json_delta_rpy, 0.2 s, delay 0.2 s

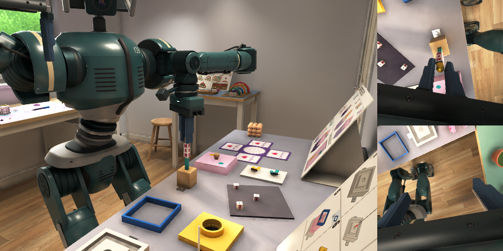R 254 -330 1195, 0 0 -100, 0 -100 0, 110. L 318 59 967, 1 0 -100, -94 35 -1, 18. Base. Camera 780 -523 1199, -59 76 -26, 79 62 0

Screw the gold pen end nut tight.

{"left": {"position": {"x": 0.2, "y": -0.4, "z": -0.6}, "rotation": {"roll": 0.0, "pitch": 0.1, "yaw": 25.9}}}
